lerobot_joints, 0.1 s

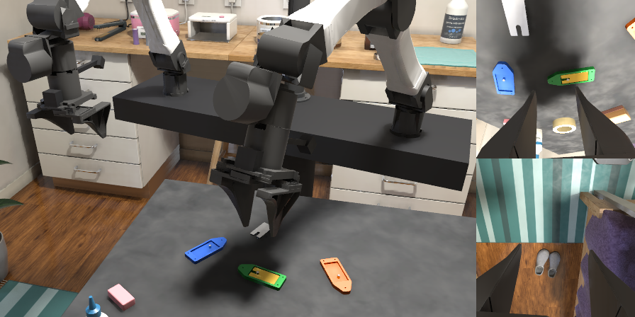R joints -1 26 94 59 88 -8, 401 -303 61, 2 3 -100, -13 99 3, 75. L joints 17 44 66 46 95 9, 554 159 62, 41 -4 -91, 12 99 1, 44. Camera 1076 369 464, -80 -38 -46, -43 90 0
{"right_j1.pos": -0.5, "right_j2.pos": 26.3, "right_j3.pos": 93.7, "right_j4.pos": 58.8, "right_j5.pos": 88.0, "right_j6.pos": -8.0, "right_grip.pos": 100, "left_j1.pos": 16.8, "left_j2.pos": 44.1, "left_j3.pos": 65.7, "left_j4.pos": 46.5, "left_j5.pos": 94.7, "left_j6.pos": 8.9, "left_grip.pos": 59}

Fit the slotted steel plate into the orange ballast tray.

{"right_j1.pos": -0.5, "right_j2.pos": 26.3, "right_j3.pos": 93.7, "right_j4.pos": 58.8, "right_j5.pos": 88.0, "right_j6.pos": -8.0, "right_grip.pos": 100, "left_j1.pos": 19.2, "left_j2.pos": 41.1, "left_j3.pos": 70.7, "left_j4.pos": 49.7, "left_j5.pos": 93.3, "left_j6.pos": 8.3, "left_grip.pos": 59}
